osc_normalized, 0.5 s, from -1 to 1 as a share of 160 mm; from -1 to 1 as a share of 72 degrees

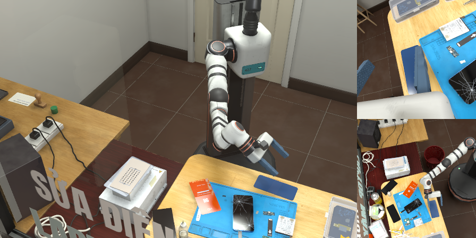R 702 -182 923, 62 55 -56, 66 -75 0, 96. Camera 1647 -822 2098, -73 22 -64, 30 95 -2

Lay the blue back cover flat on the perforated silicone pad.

[0.000, -0.004, -0.237, 0.000, 0.000, 0.000, -1.00]
